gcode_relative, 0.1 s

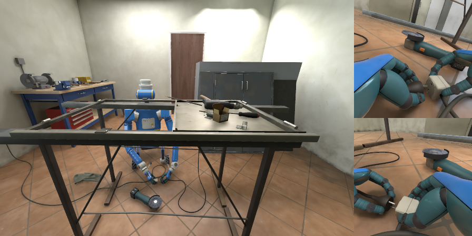R 548 30 36, 1 63 -78, 100 -1 0, 36, tips 18 18 125, 21 68 126, 4 68 125. L 546 94 27, -1 -83 -56, -100 1 0, 26, tips 15 -26 124, 21 -66 125, 4 -66 125. Base. Camera 1692 -4 1167, -92 22 -34, 23 97 1

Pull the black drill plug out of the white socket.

T1 G91 G1 X0.3 Y-0.5 Z0.2 A-0.8 B0.0 C0.0 S20.9
T2 G91 G1 X-0.2 Y0.8 Z1.5 A1.7 B0.0 C0.0 S10.8
